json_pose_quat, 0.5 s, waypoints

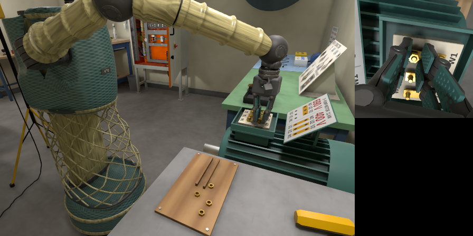R 943 -11 90, 0 -1 -100, -99 17 0, 17. Base. Camera 978 -737 420, -42 79 -44, 89 45 -3
{"arm": {"position": [0.943, -0.011, 0.090], "rotation": [0.003, 0.644, -0.765, 0.004], "gripper": 0.017}, "base": [0.000, 0.000, 0.000]}

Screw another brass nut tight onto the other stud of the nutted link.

{"arm": {"position": [0.942, -0.011, 0.090], "rotation": [0.004, 0.901, -0.433, 0.003]}}
